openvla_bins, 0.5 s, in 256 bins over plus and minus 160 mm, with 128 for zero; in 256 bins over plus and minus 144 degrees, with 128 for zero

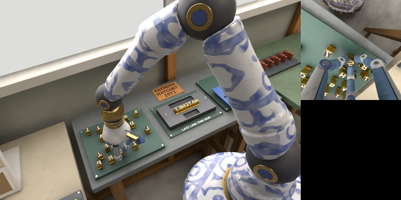R -104 176 746, 2 74 67, -86 35 -36, 18, tips 0 -14 147, 15 9 147, -16 9 147. Base. Camera 665, -6 -72 -69

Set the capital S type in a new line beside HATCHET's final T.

128 113 115 128 128 128 0 128 134 125 119 123 123 137 123 123 128 128 128
